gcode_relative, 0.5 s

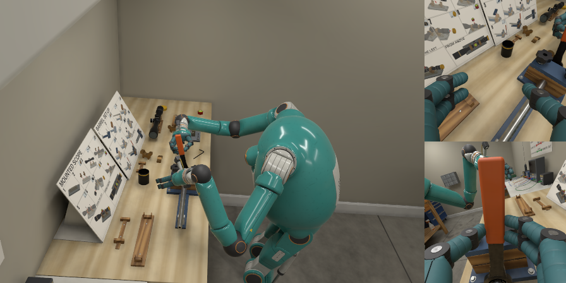R 492 39 165, -31 95 -10, 94 28 -21, 20, tips 0 -19 146, 12 18 146, -12 18 146. L 446 325 199, 67 -47 -57, -58 -82 0, 72, tips 0 45 145, 12 -44 147, -12 -44 146. Base. Camera -11 1632 1186, 19 -84 -50, -96 -26 7

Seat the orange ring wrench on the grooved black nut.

T1 G91 G1 X3.3 Y0.9 Z-1.5 A-0.7 B1.9 C-0.1 S5.4
T2 G91 G1 X0.0 Y0.0 Z0.0 A0.0 B0.0 C0.0 S72.4
